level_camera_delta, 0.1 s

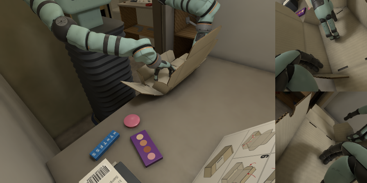R 67 432 597, 0 100 0, 89 0 45, 63, tips 12 0 105, 18 77 105, 4 76 104. L 221 380 667, 6 98 21, 41 -21 89, 63, tips 13 -2 104, 18 -77 105, 4 -78 105. Base. Camera 1286, -8 63 77, 99 12 0

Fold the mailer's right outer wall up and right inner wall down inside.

R497511499500500501502t501502500i500500501m499507502 L499502497500500500489t500493500i500505500m500505500 B500500500
